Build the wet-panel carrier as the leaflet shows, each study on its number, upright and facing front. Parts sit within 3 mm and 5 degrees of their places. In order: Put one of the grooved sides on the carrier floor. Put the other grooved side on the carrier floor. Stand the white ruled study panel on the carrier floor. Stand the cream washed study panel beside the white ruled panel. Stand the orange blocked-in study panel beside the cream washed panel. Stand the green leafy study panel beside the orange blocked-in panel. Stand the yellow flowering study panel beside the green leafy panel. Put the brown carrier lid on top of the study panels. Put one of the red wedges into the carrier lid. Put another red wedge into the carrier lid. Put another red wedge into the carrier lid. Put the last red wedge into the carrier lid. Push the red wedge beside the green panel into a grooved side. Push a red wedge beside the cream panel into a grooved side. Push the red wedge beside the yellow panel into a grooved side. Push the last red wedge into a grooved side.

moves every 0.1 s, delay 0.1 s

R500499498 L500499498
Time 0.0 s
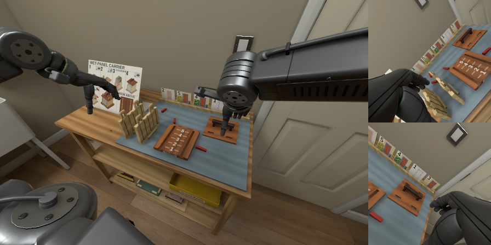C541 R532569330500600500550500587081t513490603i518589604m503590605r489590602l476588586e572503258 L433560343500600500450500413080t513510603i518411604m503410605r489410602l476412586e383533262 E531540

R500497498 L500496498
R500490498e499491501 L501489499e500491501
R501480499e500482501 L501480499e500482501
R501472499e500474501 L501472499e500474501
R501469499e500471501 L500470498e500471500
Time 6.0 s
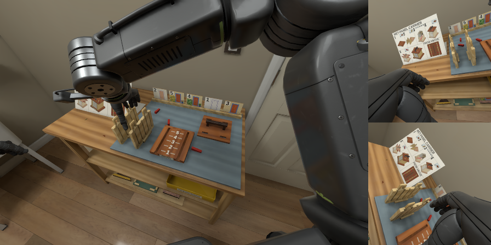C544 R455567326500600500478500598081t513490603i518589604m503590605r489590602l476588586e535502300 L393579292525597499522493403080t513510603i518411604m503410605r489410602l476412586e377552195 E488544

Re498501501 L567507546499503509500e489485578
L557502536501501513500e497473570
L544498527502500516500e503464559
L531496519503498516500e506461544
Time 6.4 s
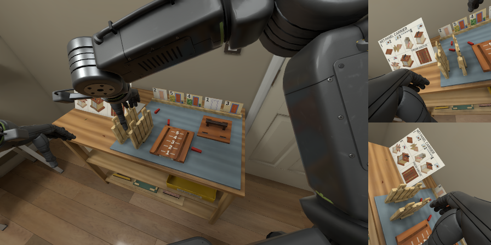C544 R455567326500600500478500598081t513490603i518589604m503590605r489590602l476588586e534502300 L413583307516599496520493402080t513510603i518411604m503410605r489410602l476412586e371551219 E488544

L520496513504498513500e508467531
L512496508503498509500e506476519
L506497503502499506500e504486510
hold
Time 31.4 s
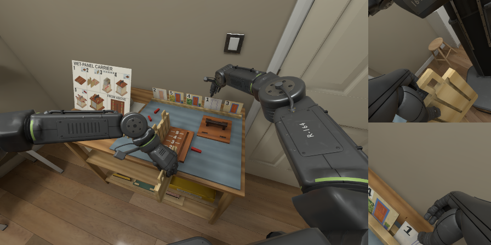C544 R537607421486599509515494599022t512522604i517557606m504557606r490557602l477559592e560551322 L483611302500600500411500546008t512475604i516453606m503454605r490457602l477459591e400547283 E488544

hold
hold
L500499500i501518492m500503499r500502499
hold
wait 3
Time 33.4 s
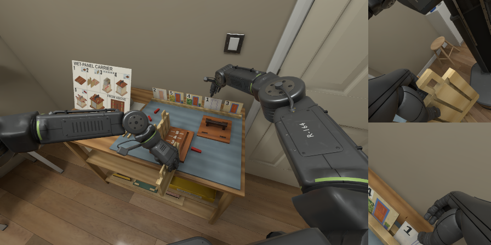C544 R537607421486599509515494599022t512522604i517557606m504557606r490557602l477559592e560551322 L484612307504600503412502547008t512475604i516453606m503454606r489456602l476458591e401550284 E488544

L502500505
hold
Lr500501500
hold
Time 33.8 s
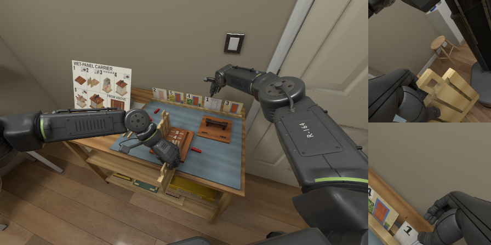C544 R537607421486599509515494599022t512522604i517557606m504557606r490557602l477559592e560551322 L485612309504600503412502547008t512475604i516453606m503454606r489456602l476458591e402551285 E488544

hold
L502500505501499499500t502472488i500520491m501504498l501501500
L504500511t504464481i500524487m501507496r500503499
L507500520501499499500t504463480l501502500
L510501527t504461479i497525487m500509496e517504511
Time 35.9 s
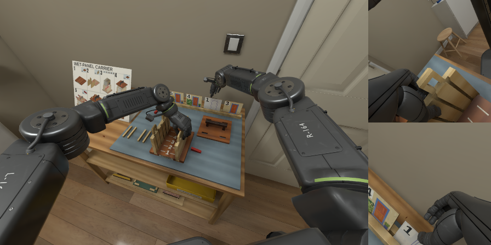C544 R537607421486599509515494599022t512522604i517557606m504557606r490557602l477559592e560551322 L496612345505600504411502546007t514474605i518453606m502455606r489457602l477459592e430557298 E488544

hold
Lt501462480i497526486m502507497l502502499
hold
hold
L499499499
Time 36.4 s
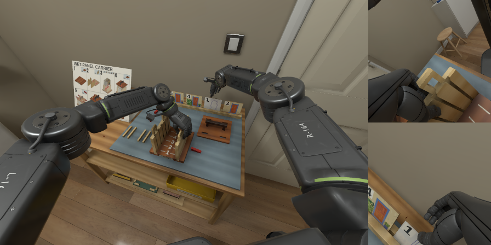C544 R537607421486599509515494599022t512522604i517557606m504557606r490557602l477559592e560551322 L496612345505600505411502546008t514474605i518453606m504455606r489456602l477459592e431557298 E488544

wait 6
Lt500462480i497527485m500508496
Lt499472488i498520491m500506497r500502500l501502499
Lt499491498i499506498m500502499r500501500l500501500
Lt500501500i500499500m500499500r500499500l500499500
Lt500501500i500498500m500498500r500498499l500498500
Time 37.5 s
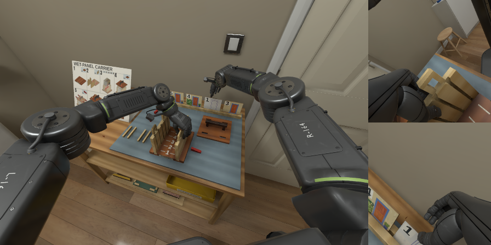C544 R537607420486599509515494599022t512522604i517557606m504557606r490557602l477559592e560551322 L496612345505600505411502546009t513476605i518453606m504454606r489457603l477459592e430557297 E488544

Lt500501499i500498500m500498500r500497500l500497500
Lt500501499i500498500m500497500r500497500l500497500
Lt500504499i500492499m500493499r500492500l499493500
Lt500508500i500488499m500488500r501491499l500482500
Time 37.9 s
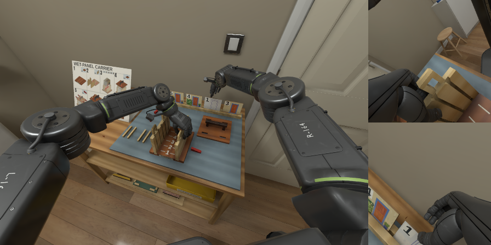C544 R537607420486599509515494599022t512522604i517557606m504557606r490557602l477559592e560551322 L496612345505600505411502546014t513478604i518450607m504451606r489453603l477456592e430557297 E488544

Lt499508500i500488499m500488500r500487500
Lt499504500i500493499m499492500r500489500
Lt499500500l500494500
Ll500497500
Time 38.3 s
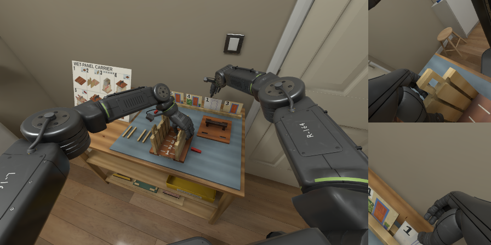C544 R537607420486599509515494599022t512522604i517557606m504557606r490557602l477559592e560551322 L496612345505600505411502546033t513485604i518438605m504439606r489440602l477439592e430557297 E488544

R499501497 L499498498
R499508497 L499491499
R499516498 L499482499
R499521498 L499470499
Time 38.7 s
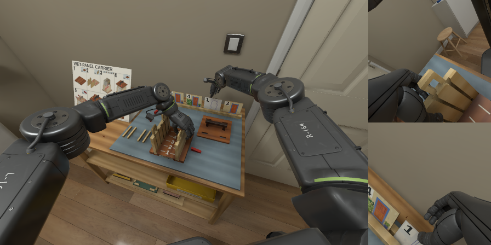C544 R537609420486599509515494599022t512522604i517557606m504557606r490557602l477559592e560551322 L496611345505600505411502546032t512483604i518438605m503439605r489438602l477436592e430557297 E488544

R499521498500500501500t500504500i500496500m500496500r500497500l500497500 L498462499
R499515497t500505500i500494500m500494500r500495500l500495500 L496457499e498479498
Rt500505500i500494500l500495500 L492456496500497500500e492476497
Rt500505500i500494500m500494500r500495500l500495500 L480460490500491500500e473475491
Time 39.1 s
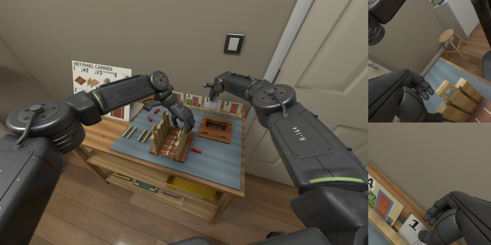C544 R536615421485599508515494599014t513526605i517553606m504553606r490554602l477556592e559556322 L495599345505600505411502545032t512483604i518438605m503439605r489438602l477436592e429552297 E488544

Rt500504500i500494500m500494500r500495500l500495500 L466467484499484500500e454477483
Rt500504500i500493500m500494500r500495500l500495500 L451479477498477500500e437480473
Rt500505500i500493499m500494499r500495500l500495500 L442489472498472500500
Rt500505500i500495499m500495499r500495500l500495500 L438496468498469500500
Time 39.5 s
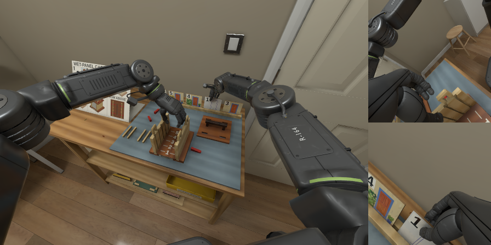C544 R536615421485599508515494599002t513530605i518545606m504545606r490547602l476549592e559557322 L482589339503600505403502525032t512483604i518438605m503439605r489438602l477436592e411542289 E488544

Rt500503499m500499499r500492500l500492500 L437498467498468500500
Rt501508497i500494498m500499499r500493500l501492500 L436499467497467500500e438491444
Rt501513495i499492497m500498499 L436500468497467500500e446490441
Rt501514494i499491496r500497499 L436500468497467500500e452493438
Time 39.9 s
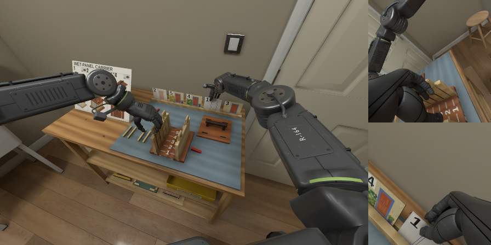C544 R537615421485599508515494599000t513531605i518544606m503544605r489541603l477541592e559557322 L462589329501600504401502488032t512483604i518438605m503439605r489438602l477436592e390539271 E488544

Rt501514495i499490497m500497499 L437500468497468501500e458496436
Rr501497498 L439501469497469501500e464500436
L445504472498472501500
L460512479498479501500
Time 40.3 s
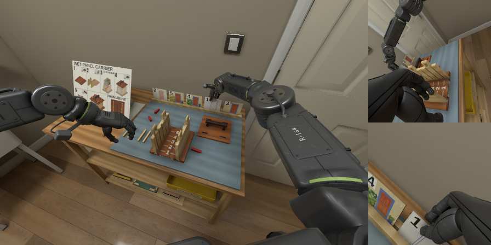C544 R537615421485599508515494599000t513531604i518544606m503543605r489540602l477540592e559557322 L445589320500600502409501459032t512483604i518438605m503439605r489438602l477436592e380538255 E488544

Rr500499499 L476517487
L489515494499494501500
hold
hold
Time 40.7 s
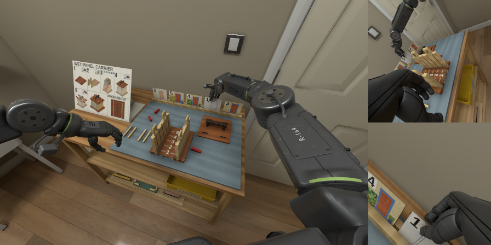C544 R537615421485599508515494599000t513531605i518544606m503543605r489541602l477540592e559557323 L436594316500600501416500446032t512483604i518438605m503439605r489438602l477436592e375541244 E488544

L501500499500500500500
hold
hold
hold
hold
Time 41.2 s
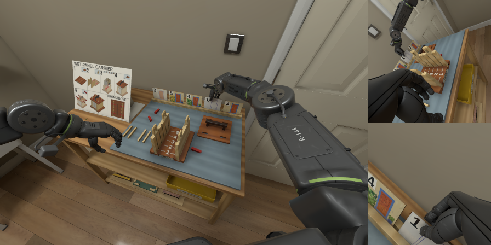C544 R537615421485599508515494599000t513531605i518544606m503543605r489541602l477540592e559557322 L436594316500600500416500445032t512483604i518438605m503439605r489438602l477436592e375541244 E488544

R501499498
L501500499
hold
R501499498
L501499499
hold
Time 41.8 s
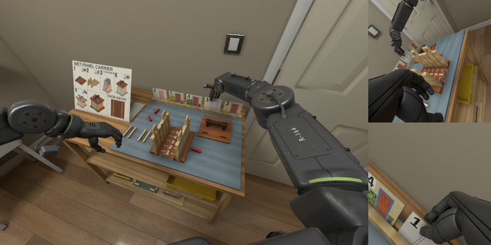C544 R537615421485599508515494599000t513531605i518544606m503543605r489541602l477540592e559557322 L436594316500600500416500445032t512483604i518438605m503439605r489438602l477436592e375541244 E488544

hold
R500493498
R500484498
R499473496
R498465494
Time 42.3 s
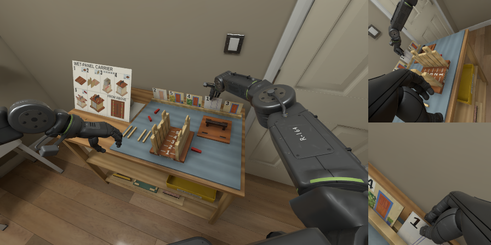C544 R537613421485599508515494599000t513531605i518544606m503543605r489541602l477540592e559556322 L436594316500600500416500445032t512483604i518438605m503439605r489438602l477436592e375541244 E488544

R492458487
R485457477e524466492
R476457466e528463489
R469460457
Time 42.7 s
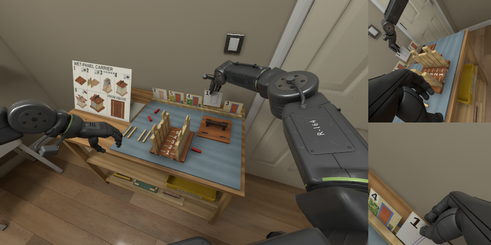C544 R533599416485599509516494599000t513531605i518544606m503543605r489541602l477540592e567544320 L436594316500600500416500445032t512483604i518438605m503439605r489438602l477436592e375541244 E488544

R465461452
R463463449500500500500
R462464449
R462465449500500500500e503468488
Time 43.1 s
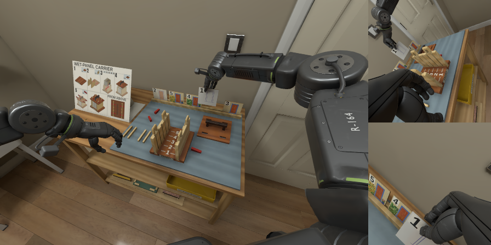C544 R523589403485598509516493599000t513531605i518544606m503543605r489541602l477540592e572535317 L436595316500600500416500445032t512483604i518438605m503439605r489438602l477436592e375541244 E488544

R462465449500500500500e498468488
R462466449t500515494m500497498
R461469447500500500500
R460473446
